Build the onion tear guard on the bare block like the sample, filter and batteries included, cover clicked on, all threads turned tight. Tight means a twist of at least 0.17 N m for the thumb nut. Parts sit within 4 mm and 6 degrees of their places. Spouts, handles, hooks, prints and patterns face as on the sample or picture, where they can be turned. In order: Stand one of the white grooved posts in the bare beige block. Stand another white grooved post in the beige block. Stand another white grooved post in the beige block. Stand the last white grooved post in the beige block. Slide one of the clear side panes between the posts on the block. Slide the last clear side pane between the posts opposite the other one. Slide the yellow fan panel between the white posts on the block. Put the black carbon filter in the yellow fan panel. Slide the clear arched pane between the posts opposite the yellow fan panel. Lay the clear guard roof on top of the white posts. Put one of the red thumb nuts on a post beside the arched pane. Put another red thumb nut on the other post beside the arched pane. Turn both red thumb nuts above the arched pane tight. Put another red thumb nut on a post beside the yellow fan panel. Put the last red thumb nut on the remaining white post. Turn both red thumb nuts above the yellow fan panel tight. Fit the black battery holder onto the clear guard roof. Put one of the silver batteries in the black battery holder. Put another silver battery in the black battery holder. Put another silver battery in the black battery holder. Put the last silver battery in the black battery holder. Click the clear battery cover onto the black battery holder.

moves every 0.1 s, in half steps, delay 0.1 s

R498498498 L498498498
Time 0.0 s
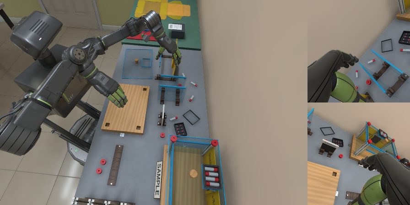C557 R460650353499600499592500462096t515488623i521606624m504606625r487607622l472604602e409611291 L522656419499600500407499538096t515512623i521394624m504394625r487393622l472396602e472651485

R498494498 L498494498
R498486498e500488500 L498484498e500488500
R496474501e500474500 L496472499e498474502
R496462499e500462500 L496460499e498464502
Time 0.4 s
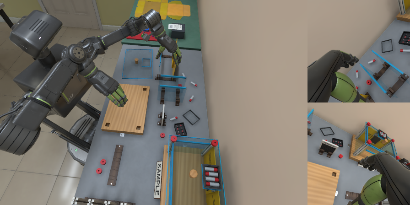C557 R460648353499600499592500462096t515488623i521606624m504606625r487607622l472604602e409610291 L522654419499600500407499538096t515512623i521394624m504394625r487393622l472396602e473650484

R496452499e500458500 L498452500e500458500
R498446498e500456502 L498446498e501454496
R498452500e500458502 L498450498e502456498
R498456498e500458502 L496456499e500460500
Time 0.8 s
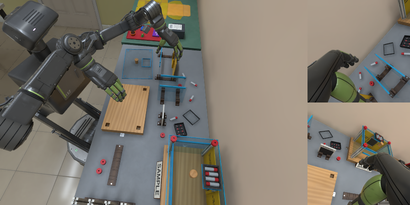C557 R460638353499600499592500462096t515488623i521606624m504606625r487607622l472604602e408602291 L522644419499600499407499538096t515512623i521394624m504394625r487393622l472396602e473641484

R496458499e500458500 L496458501e500462500
R496456499e500458500 L498456500e500458500
R496460499e502460500 L498458498e500460500
R498456498e500458500 L496454499e500458500
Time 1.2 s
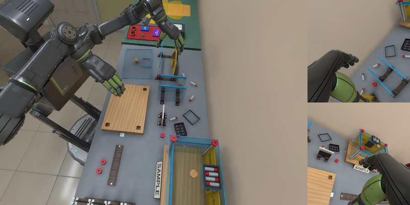C557 R460629353499600499592500462096t515488623i521606624m504606625r487607622l472604602e408592292 L522636419499600500407499538096t515512623i521394624m504394625r487393622l472396602e473632484

R498458498e500458500 L496456499e500458500
R496458499e502460500 L498458498e500460500
R496458499e502460500 L498456498e500458500
R498456498e500458500 L496454499e500458500
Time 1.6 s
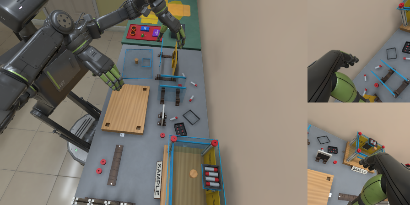C557 R460620353499600499592500462096t515488623i521606624m504606625r487607622l472604602e408584291 L522627419499600500407499538096t515512623i521394624m504394625r487393622l472396602e473623484

R498458498e500458500 L496456499e500458500
R496458499e502458500 L496458499e500460500
R496460501e502458500 L498460498e498458502
R498466500e504462499 L498466498e497462505
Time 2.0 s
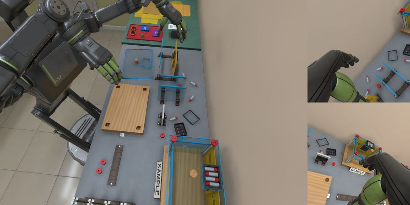C557 R460611353499600499592500462096t515488623i521606624m504606625r487607622l472604602e408574291 L522618419499600500407499538096t515512623i521394624m504394625r487393622l472396602e473614484

R498478498e504474499 L496476501e499474504
R496490499
hold
hold
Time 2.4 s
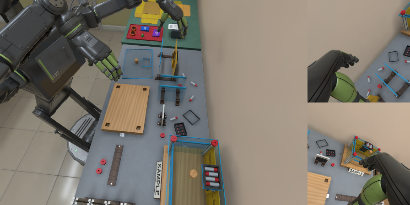C557 R460608353499600499592501462096t515488623i521606624m504606625r487607622l472604602e409569291 L522614419499600500407499538096t515512623i521394624m504394625r487393622l472396602e472609485

hold
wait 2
R496500501502500500500
R495504505508500503500
R491508509515500506500
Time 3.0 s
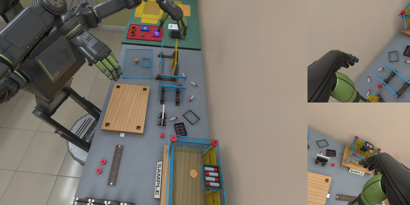C557 R459608354499600500592501462096t515488623i521606624m504606625r487607622l472604602e409569291 L522614419499600500407499538096t515512623i521394624m504394625r487393622l472396602e472609485

R486510516522500509500e500514488
R481514523530502514500e498516484
R478514527539502517500e499524478
R473512534545504520500e500530474
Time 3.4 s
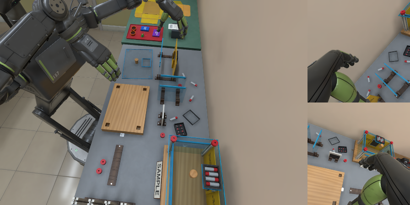C557 R457610358492598516592513462096t515488623i521606624m504606625r487607622l472604602e409572288 L522614419499600500407499538096t515512623i521394624m504394625r487393622l472396602e472609485

R469508539552506525500e500536472
R466500543559510530500e497540468
R462488544566514535500e495546464
R462474544570516538500e493550463
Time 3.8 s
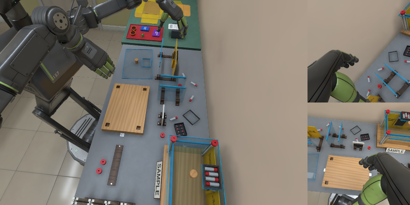C557 R450611369476579556583547470096t515488623i521606624m504606625r487607622l472604602e408579282 L522614419499600500407499538096t515512623i521394624m504394625r487393622l472396602e472609485

R465458539575520544500e489554463
R470442533580524551500e484560462
R481426519583528559500e478562461
R494412501586532566500e472564462
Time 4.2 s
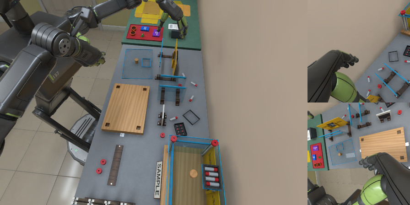C557 R443600379470525592557582496096t515488623i521606624m504606625r487607622l472604602e406590274 L522614419499600500407499538096t515512623i521394624m504394625r487393622l472396602e472609485

R509404480589534572500e466566462
R526404456590534578500e461564465
R547410431591536584500e457566468
R563424404592538590500e451568471
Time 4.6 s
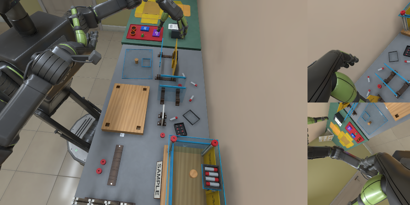C557 R449577373502454589512588545096t515488623i521606624m504606625r487607622l472604602e399603266 L522614419499600499407499538096t515512623i521394624m504394625r487393622l472396602e472609485

R576446382592536594500e448564475 L498498498
R585474360593536596500e440556478
R587510346593534598500e435550481
R580548339595534599500
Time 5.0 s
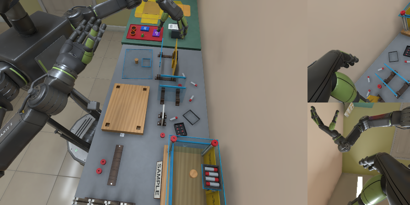C557 R469568345564433537486537592096t515488623i521606624m504606625r487607622l472604602e387615261 L522614419499600500407499538096t515512623i521394624m504394625r487393622l472396602e472609485

R568582339595536599500
R550608345591536596500
R533620352579540588500e437516497
R516618360562544576500e447510500
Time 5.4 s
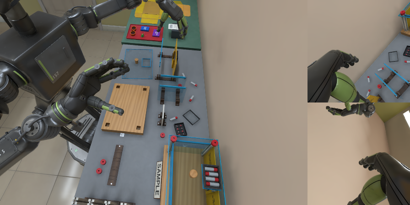C557 R484589309598489484511466593096t515488623i521606624m504606625r487607622l472604602e372623258 L522614419499600500407499538096t515512623i521394624m504394625r487393622l472396602e472609485

R500614373547544570500e458500500
R481614385536542570500e466496501
R460612407532534568500e464494501
R443610429530526566500e468494503
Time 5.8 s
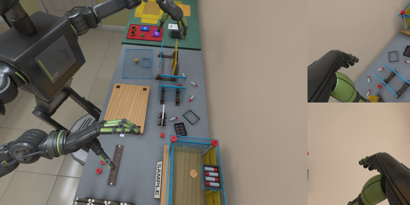C557 R483614284583541463554456572096t515488623i521606624m504606625r487607622l472604602e362624258 L522614419499600500407499538096t515512623i521394624m504394625r487393622l472396602e472609485

R428602450530520566500e468496503
R419590469529514562500
R417576486528508557500
R421558497526500551500
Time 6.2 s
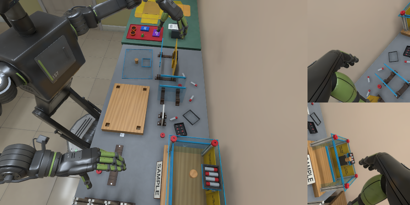C557 R467638272547582466581475553096t515488623i521606624m504606625r487607622l472604602e354622259 L522614419499600500407499538096t515512623i521394624m504394625r487393622l472396602e472609485

R428538506522492541500
R439522513521488531500
R450512515520486525500
R456506515519484519500
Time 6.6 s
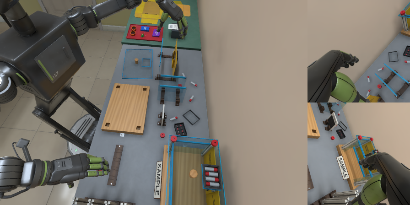C557 R450648274520597483584492554096t515488623i521606624m504606625r487607622l472604602e349620260 L522614419499600500407499538096t515512623i521394624m504394625r487393622l472396602e472609485

R462500514518484514500
R468496515516486510500
R472494514513488508500
R475494512511488506500
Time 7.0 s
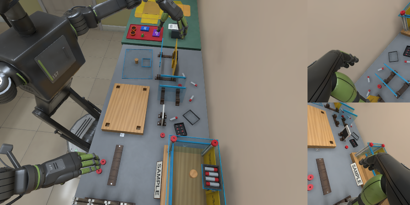C557 R441649277509600499577494563096t515488623i521606624m504606625r487607622l472604602e347619260 L522614419499600500407499538096t515512623i521394624m504394625r487393622l472396602e472609485

R479494509509490505500
R487494506507494503500
R490496503504496501500
hold
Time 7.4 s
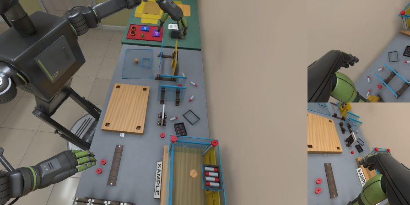C557 R437648279506600506573492567096t515488623i521606624m504606625r487607622l472604602e346619261 L522614419499600500407499538096t515512623i521394624m504394625r487393622l472396602e472609485

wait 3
R498496502
R497494505
hold
hold
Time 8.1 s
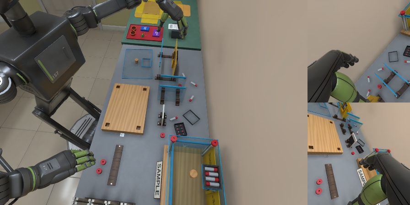C557 R437647279506600506573492568096t515488623i521606624m504606625r487607622l472604602e346619261 L522614419499600500407499538096t515512623i521394624m504394625r487393622l472396602e472609485

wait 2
Rr500497501
Ri501500500m501500500r500476499l501488505
Ri502500500m502500500r501442481l505457504
Ri502500500r502441455l507438480
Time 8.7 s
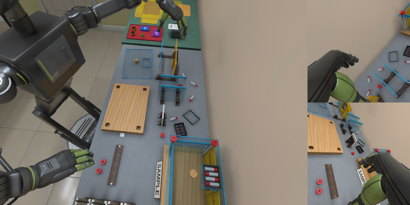C557 R437647280506600506573492568096t515488623i522605624m505606625r487589622l473596606e346619261 L522614419499600500407499538096t515512623i521394624m504394625r487393622l472396602e472609485

Rr503464451l505451456
Rl503480459
hold
Rl500501492
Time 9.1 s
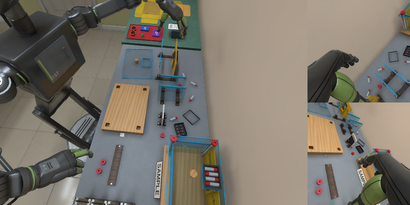C557 R437647280506600506573492568096t515488623i523606624m506606625r490540571l479538565e346619261 L522614419499600500407499538096t515512623i521394624m504394625r487393622l472396602e472609485

Rr500500498 B500502500
Rr500501496l500500497 B502510500
B505522500
Rr500500498 B508536500
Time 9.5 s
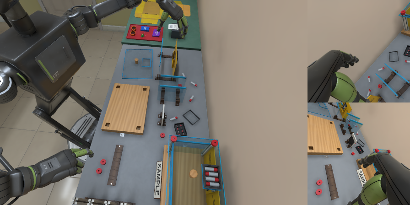C557 R438648281506600507573491568096t515488623i523606624m506606625r490540568l479539560e347619262 L522613420500600500407499538096t515512623i521394624m504394625r487393622l472396602e473609486

R508496513498500502500 B511547501
B512553501
B512555500
B512551500
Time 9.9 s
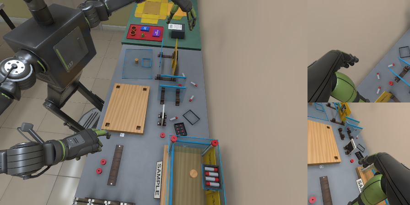C557 R449647297505600506573492568096t515488623i523606624m506606625r490540567l479539560e359619277 L534614436499600499407499537096t515512623i521394624m504394625r487393622l472396602e483609502

B510544500
B507532500
B504519500
hold
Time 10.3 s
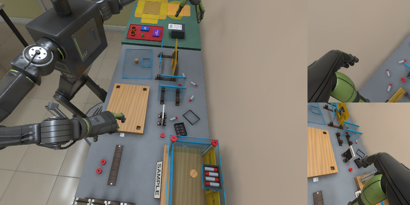C557 R462647314505600505573493568096t515488623i523606624m506606625r490540567l479539560e369619293 L546615454499600499407499537096t515512623i521394624m504394625r487393622l472396602e495609518

hold
hold
hold
hold
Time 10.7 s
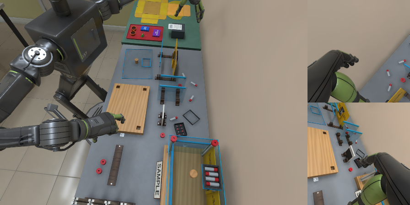C557 R460648313505600506573492568096t515488623i523606624m506606625r490540567l479539560e370619295 L545614452499600500407499538096t515512623i521394624m504394625r487393622l472396602e496609519

hold
R501496506
hold
hold
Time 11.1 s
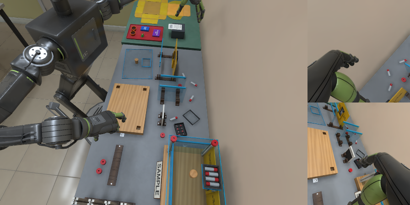C557 R462647314505600506573492568096t515488623i523606624m506606625r490540567l479539560e371619294 L546614453499600500407499537096t515512623i521394624m504394625r487393622l472396602e496609519

R501504482498508500500t500503501i500496501m500496500 L492504503500508500500
R508508460494516499500t500512501i500485501m500488500 L487510508500516498500
R516514439490524499500m500488500 L482520513498524498500
R519518424488530498500t500512500i501489500m500488500 L476524516498530498500
